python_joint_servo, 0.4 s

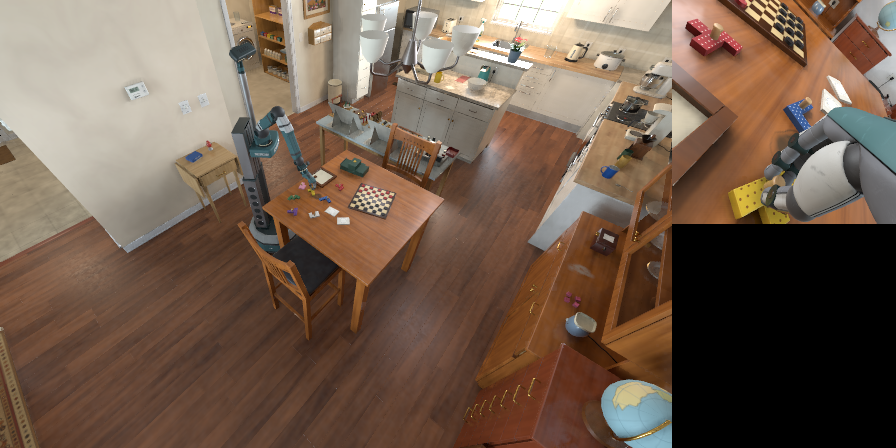R joints 39 40 117 -14 0, 482 -326 31, 0 0 -100, 77 -63 0, 5, tips 15 36 125, 24 56 125, 7 57 125. Torso joints 831. Base. Camera 741 -1996 1535, -3 65 -76, 100 5 1
arm.servo_j([0.687, 0.696, 2.043, -0.244, 0.000])
arm.gripper.move(0.005)
arm.move_thumb(0.015, 0.036, 0.125)
arm.move_index(0.024, 0.056, 0.125)
arm.move_middle(0.007, 0.057, 0.125)
torso.move(0.831)
base.move(0.000, 0.000, 0.000)

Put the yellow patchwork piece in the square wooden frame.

arm.servo_j([0.669, 0.657, 2.064, -0.226, -0.012])
arm.gripper.move(0.000)
arm.move_thumb(0.015, 0.042, 0.122)
arm.move_index(0.024, 0.054, 0.124)
arm.move_middle(0.007, 0.055, 0.124)
